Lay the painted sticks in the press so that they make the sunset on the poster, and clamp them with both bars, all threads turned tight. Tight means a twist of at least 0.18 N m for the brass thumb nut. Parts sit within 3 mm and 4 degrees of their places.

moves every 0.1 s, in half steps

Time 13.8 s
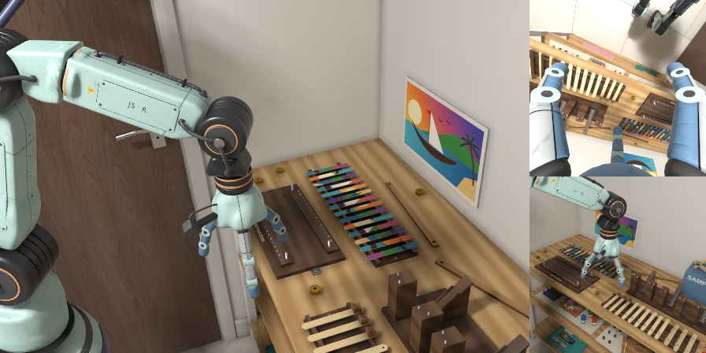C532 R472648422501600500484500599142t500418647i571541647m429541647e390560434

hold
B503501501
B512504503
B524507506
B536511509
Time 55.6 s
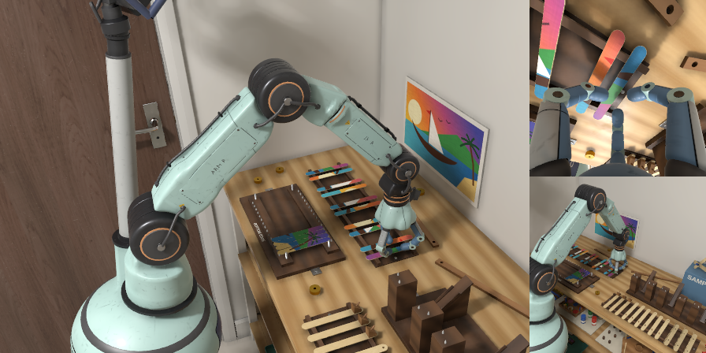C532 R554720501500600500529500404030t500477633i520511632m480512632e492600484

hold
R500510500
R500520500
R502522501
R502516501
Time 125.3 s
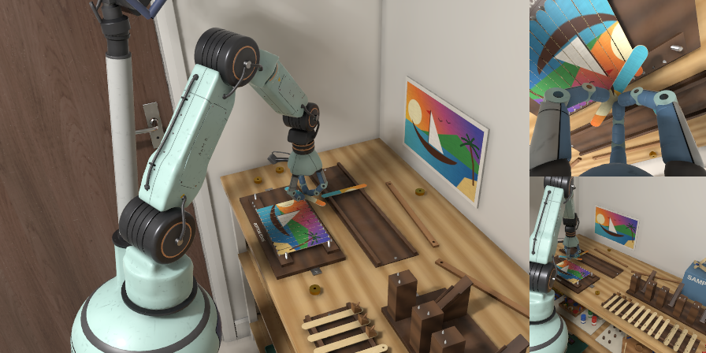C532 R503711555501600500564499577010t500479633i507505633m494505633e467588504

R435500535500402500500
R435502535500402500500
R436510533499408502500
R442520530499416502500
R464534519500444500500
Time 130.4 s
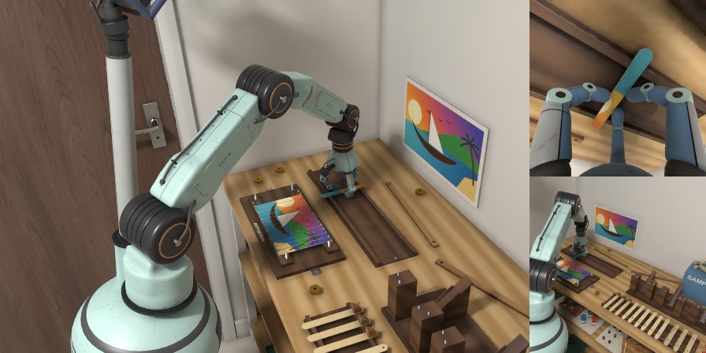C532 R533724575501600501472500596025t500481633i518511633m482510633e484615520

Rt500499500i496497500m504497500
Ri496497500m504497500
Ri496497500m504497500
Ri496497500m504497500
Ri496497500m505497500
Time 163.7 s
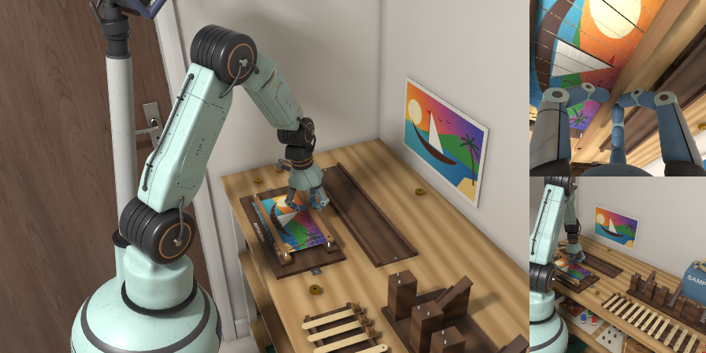C532 R507715545512599506595487528012t500478632i506506632m490506631e466585499

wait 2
R500502500500502500500
R500504500
R500506500
R500506500
R500508500
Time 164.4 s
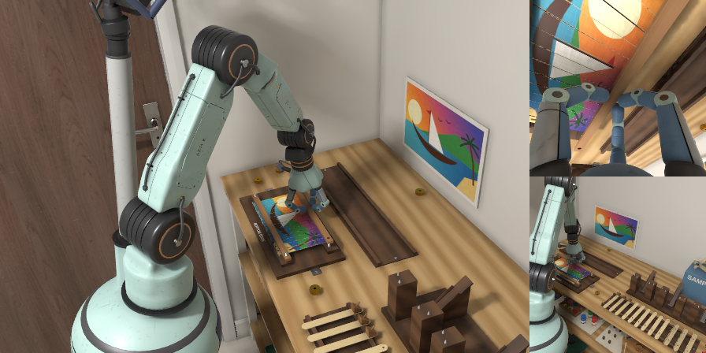C532 R507716545512599505595487527012t500478632i506506632m490506631e467586500

R500508500
hold
hold
hold
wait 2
R500504500
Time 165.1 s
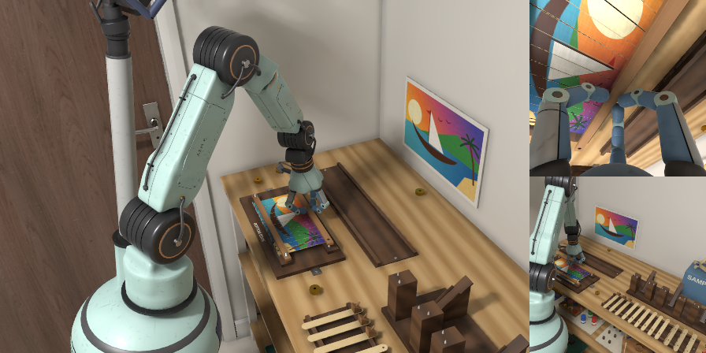C532 R507717545512599506595487527012t500478632i506506632m490506631e467586500

R500508500
R500510500
R500510500
Rt500503499i502499499m498500500
Rt500499500i510503500m493503501
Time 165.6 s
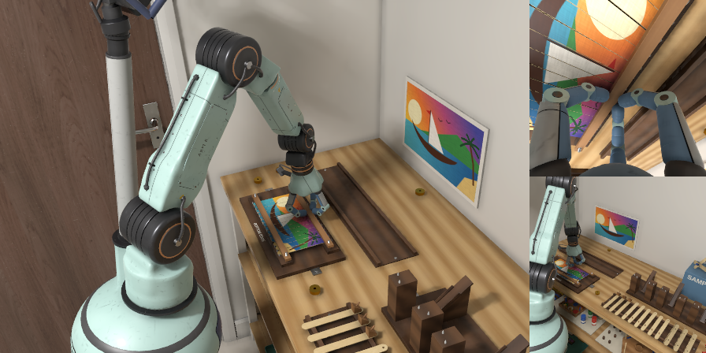C532 R507719545512599505595487527013t500478632i507506632m489507631e468587501

Rt500498501i514506501m490505502
Rt500497501i514506501m491505502
Rt500498500i508504501
hold
hold
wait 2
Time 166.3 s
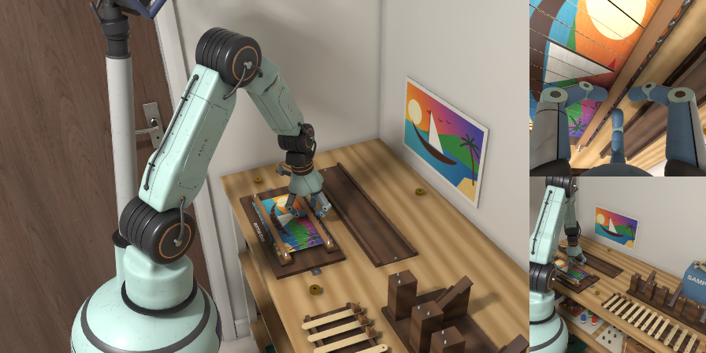C532 R507719545512599505595487527033t500475632i521512633m479512633e468587501

R500482500t500496500i504502500m496502500
R496462505500494500500
R481458523496466499500
R468462546493438496500
R459480559490420497500
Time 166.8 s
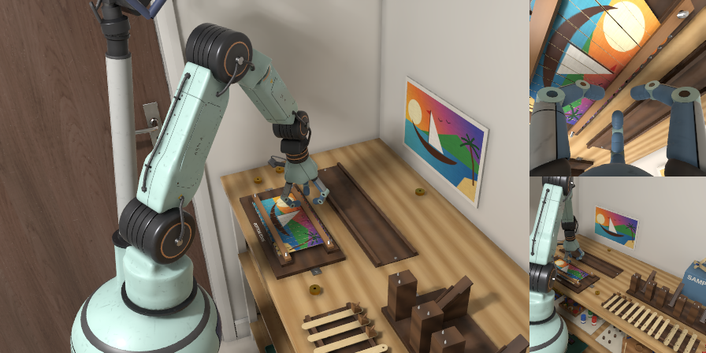C532 R503711551512599505586487550041t500471632i524514633m476514633e463584500

R455494564489410501500
R455500567489406501500
R454500566490408502500
R454500566490406502500
R454502566492406501500
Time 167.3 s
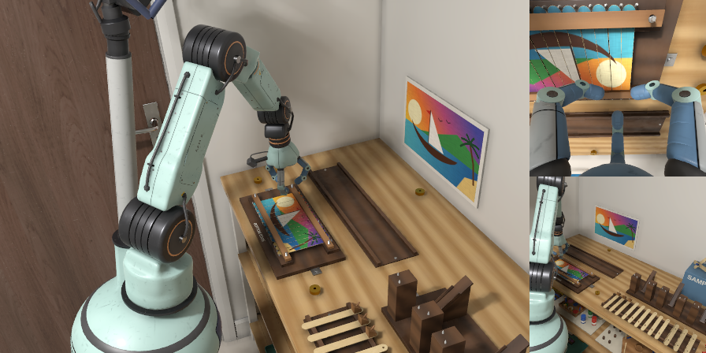C532 R491710568507600503516496599041t500471632i525514633m475514633e460587510

R453502567493408502500
R453500567493406505500
R454500566493406505500
R454500566496406505500
R454500566496406505500
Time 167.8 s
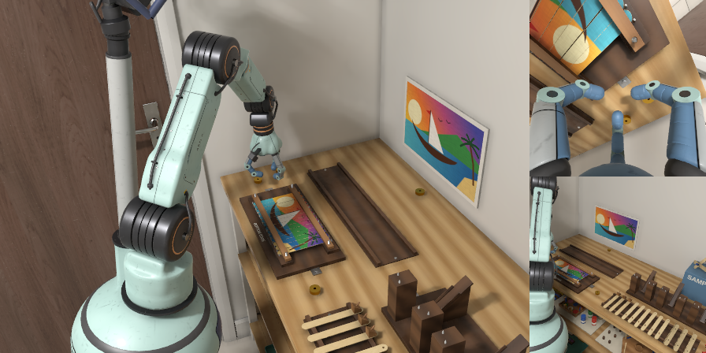C532 R478710587503600501434501575041t500471632i525514633m475514633e457594521

R454504566497406503500
R459522559500416503500
R468542549500432503500
R481548526500462500500
R494542508
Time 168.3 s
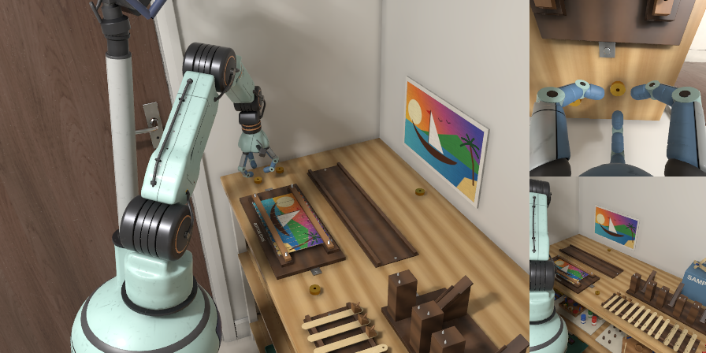C532 R468717600501600499402501517041t500471632i525514633m475514633e454603532

R500524500503498500500
hold
hold
hold
hold
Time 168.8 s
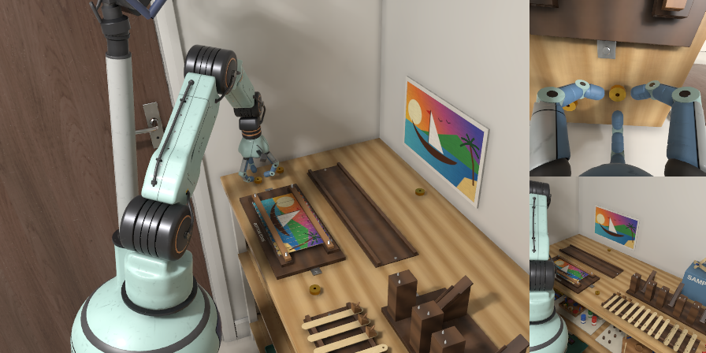C532 R468721601501600501401501516041t500471632i525514633m475514633e454605533

R502514501
R502528501
R502530501
R500522500
R500512500
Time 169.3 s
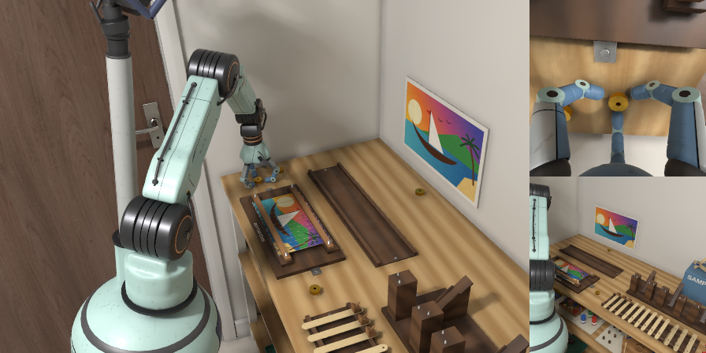C532 R468726601501600501401501516041t500471632i525514633m475514633e455608535

hold
hold
Rt500506500i495498500m505497500
hold
Ri495497500
Rt500503500i496497500m505497500
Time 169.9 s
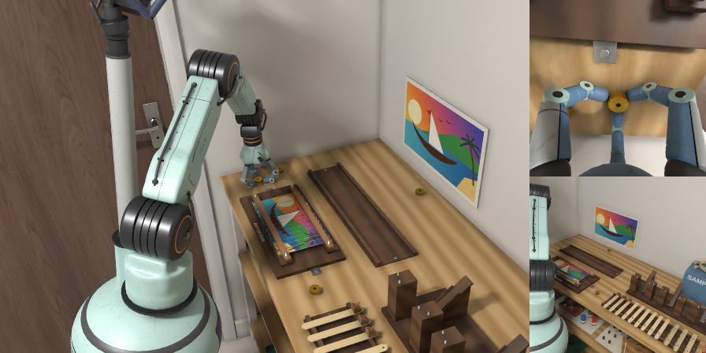C532 R468727601501600501401501516031t500477632i520512633m480511633e455608536

Rt500502500i496497500m505497500
Rt500503500i496497500m505497500
Rt500503500i495497500m505497499
Rt500504500i500500499m500500499
Rt500500499i497499498m503499498
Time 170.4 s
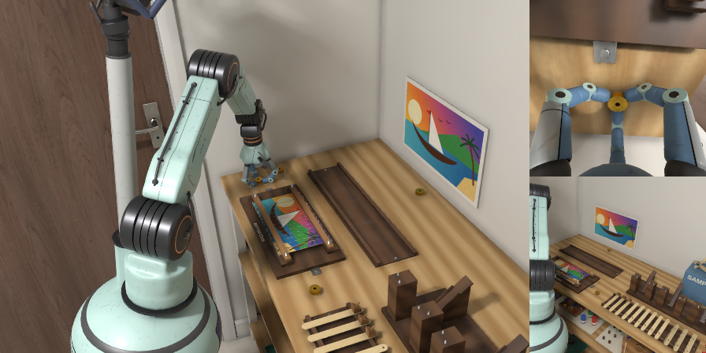C532 R468726601501600501401501516023t500480633i517509634m484509634e455608536

Rt500502498i495498496m506497496
Ri494497497
hold
hold
R500482500
